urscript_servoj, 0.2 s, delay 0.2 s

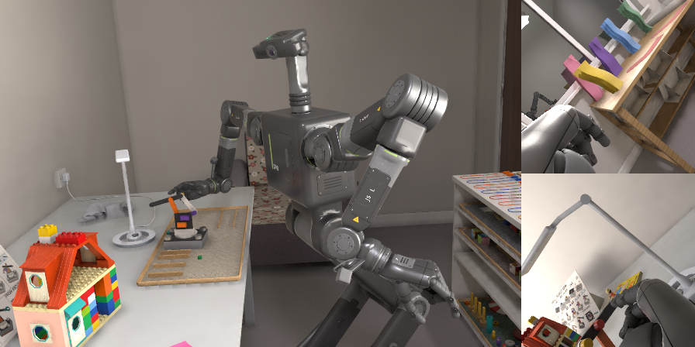R joints 9 98 -85 89 65 85 103, 262 -497 182, 47 88 2, 88 -47 2, 70, tips 15 -12 123, 15 103 125, 7 43 74, -10 41 66, -21 40 59. L joints 8 119 -62 126 62 -89 158, 46 622 170, -37 25 -89, 52 -74 -42, 35, tips 15 -12 124, 15 -81 125, 7 -44 74, -10 -41 66, -22 -39 60. Torso joints 283. Base. Camera 665 1323 696, -35 -90 -24, -92 38 -7
servoj([0.1490, 1.7178, -1.4764, 1.5515, 1.1266, 1.4917, 1.8001]) # right
rq_move(69) # right
set_thumb([0.015, -0.012, 0.123]) # right
set_index([0.015, 0.103, 0.125]) # right
set_middle([0.007, 0.043, 0.074]) # right
set_ring([-0.010, 0.041, 0.066]) # right
set_little([-0.021, 0.040, 0.059]) # right
servoj([0.1353, 2.0821, -1.0849, 2.2001, 1.0907, -1.5553, 2.7540]) # left
rq_move(162) # left
set_thumb([0.015, -0.012, 0.124]) # left
set_index([0.015, -0.081, 0.125]) # left
set_middle([0.007, -0.044, 0.074]) # left
set_ring([-0.010, -0.041, 0.066]) # left
set_little([-0.022, -0.039, 0.060]) # left
set_torso([0.283])
set_base([0.000, 0.000, 0.0000])

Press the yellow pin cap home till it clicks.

servoj([0.1549, 1.7207, -1.4612, 1.5339, 1.0878, 1.4887, 1.7969]) # right
rq_move(93) # right
set_thumb([0.015, -0.002, 0.124]) # right
set_index([0.015, 0.099, 0.125]) # right
set_ring([-0.010, 0.040, 0.065]) # right
rq_move(161) # left
set_middle([0.006, -0.044, 0.073]) # left
set_ring([-0.010, -0.041, 0.065]) # left
set_little([-0.021, -0.039, 0.060]) # left
